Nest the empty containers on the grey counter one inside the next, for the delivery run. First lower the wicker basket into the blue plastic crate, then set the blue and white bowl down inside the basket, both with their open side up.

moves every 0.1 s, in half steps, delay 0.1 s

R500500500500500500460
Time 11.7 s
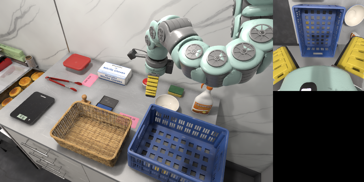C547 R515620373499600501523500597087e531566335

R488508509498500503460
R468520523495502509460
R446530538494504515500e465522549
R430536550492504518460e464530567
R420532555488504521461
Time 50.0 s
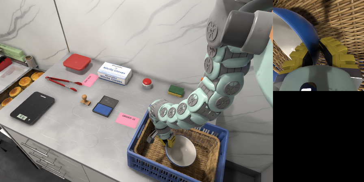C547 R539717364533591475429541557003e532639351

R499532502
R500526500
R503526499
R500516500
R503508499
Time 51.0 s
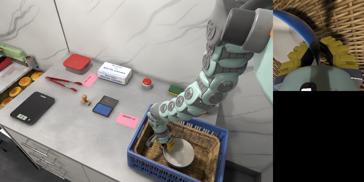C547 R538724364533591475429541557004e533642358

R504506498499500502500
hold
hold
R496496502
R492480507
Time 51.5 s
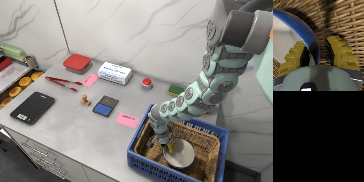C547 R538724364532591474429541557030e534642358

R484460512500500500510
R481450512
R481444512
R487432511502498501500e473464471
R490418506500498500530e473454466
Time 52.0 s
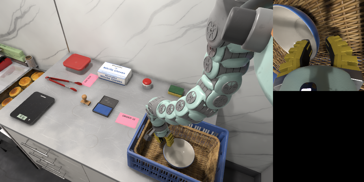C547 R535712367532591474429541557035e530638353

R494408503
R496402502
R498400499
R497402501501500498500
R498416499
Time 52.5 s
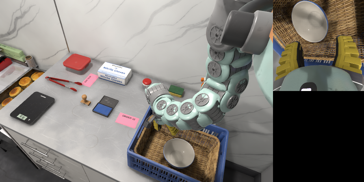C547 R534684368531592475429540557062e524621344

R499436497498500499500
R502464497
R500488500
hold
hold
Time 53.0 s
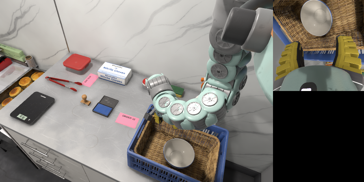C547 R534676367532591475429541557062e524617342

hold
hold
hold
hold
hold
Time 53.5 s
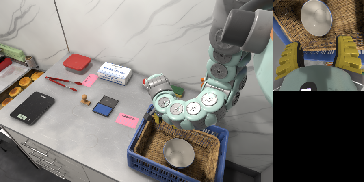C547 R534676367532591474429541557062e524617342

hold
hold
hold
hold
hold
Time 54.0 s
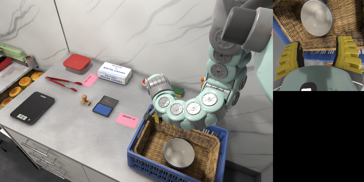C547 R534676367532591474429541557062e524617342

done
